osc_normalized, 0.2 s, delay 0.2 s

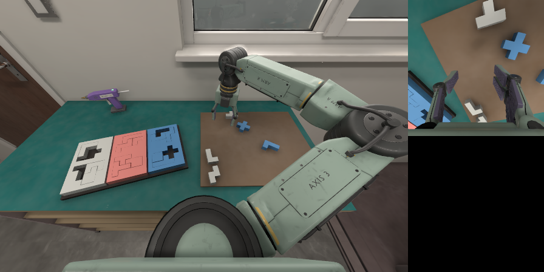R 688 -87 93, 0 2 -100, -29 -96 -2, 73. Base. Head 0 50. Camera 233 0 516, 64 0 -77, 0 -100 0

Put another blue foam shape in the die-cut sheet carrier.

[0.038, -0.201, -0.051, 0.007, 0.003, -0.100, -0.22, 0.000, 0.000, 0.000, 0.000, 0.000]
